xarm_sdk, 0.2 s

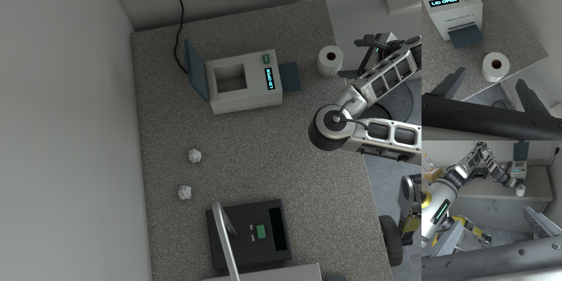R 376 -85 1306, -29 83 -48, 94 34 2, 110. L 386 377 1030, 41 54 -73, 79 -61 -1, 92. Camera -197 686 2277, 32 7 -95, -13 -98 -12
right.set_servo_cartesian([376.4, -85.1, 1306.5, 177.2, -61.4, 112.6])
right.set_gripper_position(850)
left.set_servo_cartesian([385.8, 377.4, 1029.5, -179.6, -42.7, 52.3])
left.set_gripper_position(710)

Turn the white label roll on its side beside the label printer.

right.set_servo_cartesian([376.3, -85.0, 1306.4, 177.2, -61.4, 112.6])
left.set_servo_cartesian([390.5, 372.3, 1006.5, -180.0, -42.1, 51.2])
